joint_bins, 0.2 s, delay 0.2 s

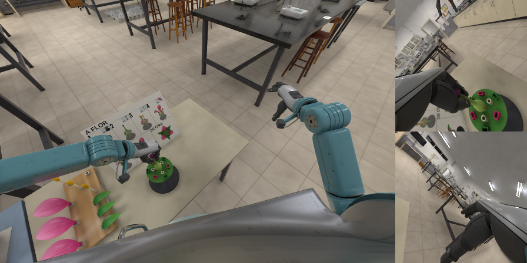R joints -7 27 19 131 20 -62 13, 442 -400 1146, 47 -9 -88, 87 -15 48, 96, tips 15 -12 123, 21 106 124, 4 106 125. L joints 64 45 -97 110 48 -36 19, 392 96 993, 4 -1 -100, -50 86 -3, 6, tips 15 -33 125, 21 -54 127, 4 -54 124. Torso joints 490. Base. Head -13 53. Camera 94 -17 1538, 58 -13 -80, -23 -97 0

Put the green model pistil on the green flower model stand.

128 128 128 128 128 128 128 255 128 128 128 128 128 128 128 128 128 128 128 128 128 128 128 128 28 128 130 128 128 127 128 128 126 128 128 128 128 128 128 128
